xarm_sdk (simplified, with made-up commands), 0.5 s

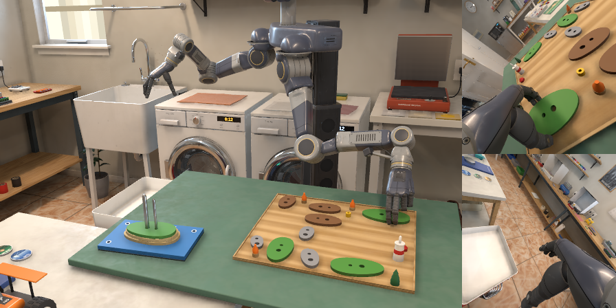R 541 -175 278, 0 0 -100, 100 0 0, 96, tips 15 -12 123, 21 106 124, 4 106 125, -13 107 122, -28 104 102. L -86 647 20, -4 5 -100, -58 -81 -1, 71, tips 15 -3 124, 24 -90 125, 6 -88 125, -9 -40 63, -21 -39 57. Base. Camera 640 1748 657, -19 -93 -33, -98 21 -3
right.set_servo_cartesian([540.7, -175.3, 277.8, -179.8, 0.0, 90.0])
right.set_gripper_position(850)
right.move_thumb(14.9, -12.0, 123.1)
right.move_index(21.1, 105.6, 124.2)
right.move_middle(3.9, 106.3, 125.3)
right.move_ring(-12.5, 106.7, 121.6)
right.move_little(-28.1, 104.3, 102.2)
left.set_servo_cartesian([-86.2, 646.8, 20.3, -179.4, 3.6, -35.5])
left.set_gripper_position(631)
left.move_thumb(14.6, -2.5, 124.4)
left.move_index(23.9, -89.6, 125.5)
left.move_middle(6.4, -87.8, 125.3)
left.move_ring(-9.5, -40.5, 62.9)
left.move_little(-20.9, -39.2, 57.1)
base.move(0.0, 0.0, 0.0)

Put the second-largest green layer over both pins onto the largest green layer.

right.set_servo_cartesian([540.7, -173.9, 278.1, -179.9, 0.0, 90.0])
left.set_servo_cartesian([-32.6, 643.2, 72.9, -179.4, 3.6, -35.1])
left.set_gripper_position(498)
left.move_thumb(16.7, -30.0, 123.0)
left.move_index(23.1, -77.0, 125.3)
left.move_middle(6.4, -76.8, 123.3)
left.move_ring(-10.4, -40.5, 58.2)
left.move_little(-20.8, -40.0, 53.5)
base.move(0.1, -0.1, 0.0)
